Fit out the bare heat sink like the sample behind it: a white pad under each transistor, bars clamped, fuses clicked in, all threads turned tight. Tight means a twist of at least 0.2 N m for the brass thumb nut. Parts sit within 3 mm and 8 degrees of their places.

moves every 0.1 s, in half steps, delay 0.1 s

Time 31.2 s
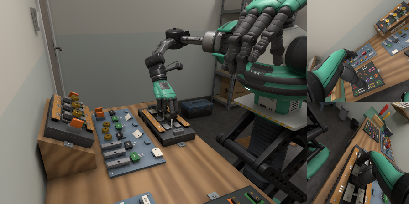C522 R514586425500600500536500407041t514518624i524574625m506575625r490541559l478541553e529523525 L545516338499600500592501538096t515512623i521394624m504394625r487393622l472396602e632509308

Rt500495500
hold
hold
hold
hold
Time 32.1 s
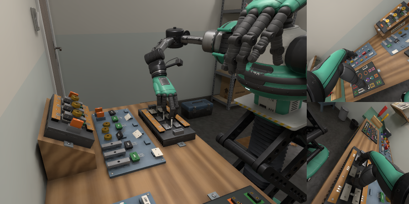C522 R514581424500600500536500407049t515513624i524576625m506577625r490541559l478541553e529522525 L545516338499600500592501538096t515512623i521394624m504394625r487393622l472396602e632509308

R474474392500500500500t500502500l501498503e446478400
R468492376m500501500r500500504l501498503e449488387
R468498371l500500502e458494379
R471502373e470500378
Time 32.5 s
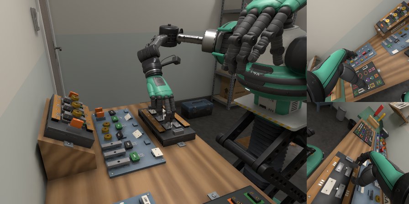C522 R508576401500600500536500407047t515515624i524577625m506578625r490540564l479538557e520518506 L545516337499600500592501538096t515512623i521394624m504394625r487393622l472396602e632509308

R470506380r500500502l500500501
R472516393499502502500l500500501
R481536429l500500501
R491554467
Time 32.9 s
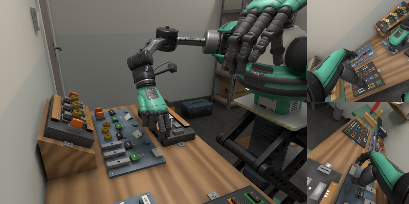C522 R503578377500600501536500407047t515515624i524577625m506578625r490540566l479539559e515519481 L545516337499600500592501538096t515512623i521394624m504394625r487393622l472396602e632509308

R496550492
R498532499
R499514502e500500500
R500504500
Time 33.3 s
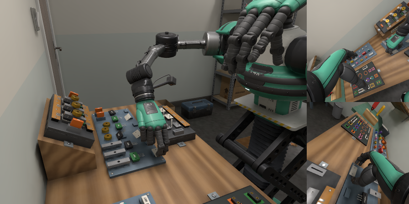C522 R502587375500600500535500406047t515515624i524577625m506578625r490540566l479539559e515525476 L545516338499600500592501538096t515512623i521394624m504394625r487393622l472396602e632509308

hold
hold
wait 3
R502506501
R502512501
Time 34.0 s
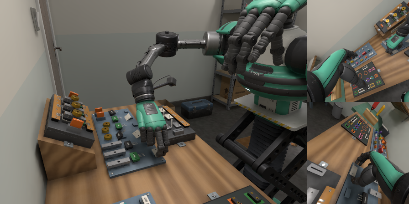C522 R502588375500600500535500406047t515515624i524577625m506578625r490540566l479539559e515524476 L545516338499600500592501538096t515512623i521394624m504394625r487393622l472396602e632509307

R500516500500498500500
R500514500
R500512500
R500508500t500503500i500497500m500497500
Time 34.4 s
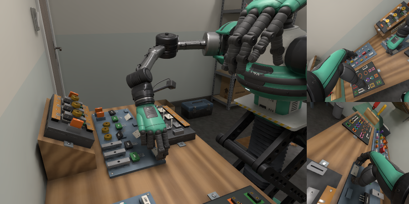C522 R502590375500600500536500407047t515515624i524577625m506578625r490540566l479539559e515526475 L545516338499600500592501538096t515512623i521394624m504394625r487393622l472396602e632509307

R500504500t500505500i500495500m500495500
Rt500505500i500495500m500495500
Rt500505500i500495500m500495500
Rt500505500
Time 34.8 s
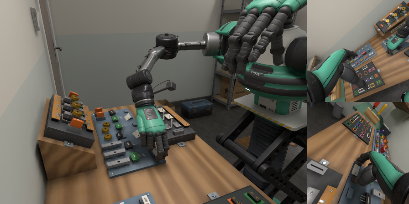C522 R502591375500600500536500407041t515518625i524573625m506574625r490540566l479539559e515526475 L545516338499600500592501538096t515512623i521394624m504394625r487393622l472396602e632509307

Rt500505500
Rt500503500
Rt501506499i499497499m500498499r500500497l500501498
Rl501500497
Rt501507498i499496499m500496499l501501497
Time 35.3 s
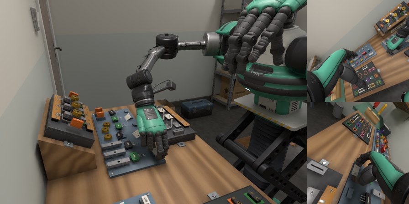C522 R502591375500600500536500407037t515519625i524571625m506571625r490540566l478539559e515526475 L545516338499600500592501538096t515512623i521394624m504394625r487393622l472396602e632509307

Rt500507499r500500497l501501498
Rl500501498
Rr500500497
R500498500
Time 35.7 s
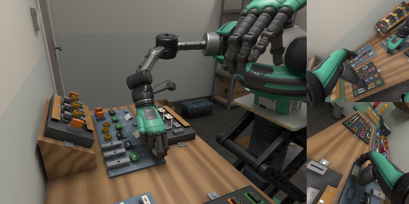C522 R502591375500600500536500407036t515519624i523570625m506570625r491540562l479540555e515526475 L545516338499600500592501538096t515512623i521394624m504394625r487393622l472396602e632509307

R500482500
R500460503i500497500r499501499l500501499
R502434520e499464526
R505422544e501454551
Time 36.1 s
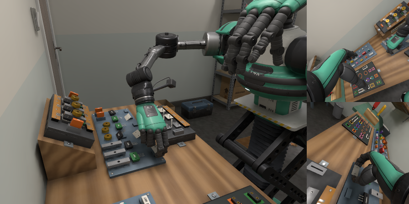C522 R502588375500600500536500407036t515520624i524570625m506570625r490540560l479540554e515525476 L545516337499600500592501538096t515512623i521394624m504394625r487393622l472396602e632509307

R507442579
R508474609
R508494624
R508498624e530500617
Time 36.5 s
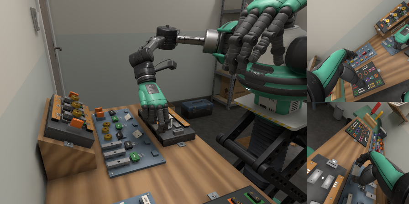C522 R503576390499600500536500407036t515520624i524570626m506570625r490541559l478541554e516519492 L545516337499600500592501538096t515512623i521394624m504394625r487393622l472396602e632509307

R509500617e536500606
R510504606e539506593
R507516582e533508567
R503524555e524512543
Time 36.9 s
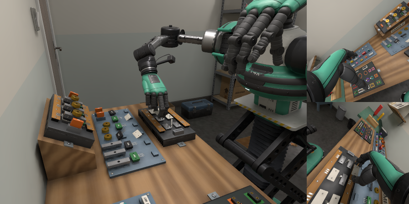C522 R505577414499600499536500407036t515520624i524570626m506570625r490541559l478541554e523519514 L545516338499600500592501538096t515512623i521394624m504394625r487393622l472396602e632509307

R501526527e510510519
R501524508
R500512500
R500504500
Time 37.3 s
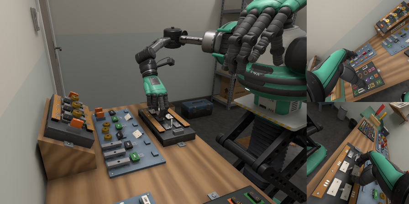C522 R505581421500600500536500407036t515520624i524570626m506570625r490541559l478541554e526521520 L545516338499600500592501538096t515512623i521394624m504394625r487393622l472396602e632509307

hold
hold
hold
hold
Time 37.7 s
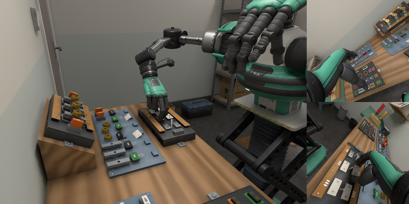C522 R505582421500600500536500407036t515520624i524570626m506570625r490541559l478541554e526522520 L545516338499600500592501538096t515512623i521394624m504394625r487393622l472396602e632509307

hold
R500502500
R498504499
R498506499
R500506497
R501508498
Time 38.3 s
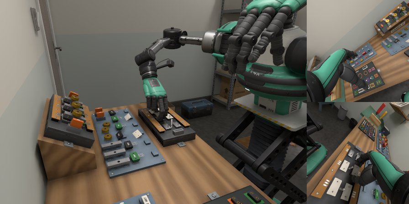C522 R505583421500600500536500407036t515520624i524570626m506570625r490541559l478541554e525522519 L545516338499600500592501538096t515512623i521394624m504394625r487393622l472396602e632509308

R500510500
R500510500
R500510500
R502508501
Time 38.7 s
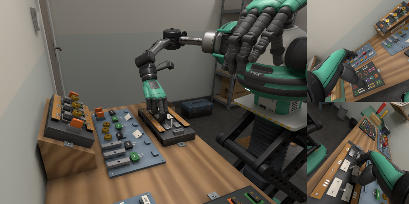C522 R505585421500600500536500407036t515520624i524570626m506570625r490541559l478541554e525523519 L545516338499600500592501538096t515512623i521394624m504394625r487393622l472396602e632509307

R502506501t500505499m500498499
Rt500502500i500499500m500499500
Rt500499500i500501500m500501500
Rt500499500i500502500m500501500
